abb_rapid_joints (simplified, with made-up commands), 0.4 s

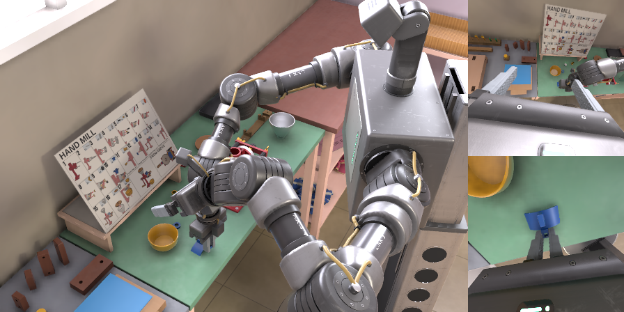R joints 82 -14 -114 67 -66 1 23, 488 65 711, 0 0 -100, -50 -86 0, 12. L joints 122 67 -93 131 -59 1 -55, 511 272 1116, 60 -45 -66, -60 -80 0, 110. Torso joints 666. Base. Camera 318 1047 1908, 8 -75 -65, -99 -10 0
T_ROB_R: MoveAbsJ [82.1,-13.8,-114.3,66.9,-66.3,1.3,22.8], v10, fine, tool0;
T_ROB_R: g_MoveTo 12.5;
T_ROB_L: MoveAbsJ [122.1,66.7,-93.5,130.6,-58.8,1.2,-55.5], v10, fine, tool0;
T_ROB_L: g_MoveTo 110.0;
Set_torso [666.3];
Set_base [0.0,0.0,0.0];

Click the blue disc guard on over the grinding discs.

T_ROB_R: MoveAbsJ [88.1,-11.7,-111.0,74.2,-69.4,3.6,29.1], v150, fine, tool0;
T_ROB_R: g_MoveTo 0.2;
T_ROB_L: MoveAbsJ [122.4,66.6,-93.4,130.6,-59.0,1.4,-55.3], v10, fine, tool0;
Set_torso [664.7];
Set_base [-0.1,0.0,0.0];
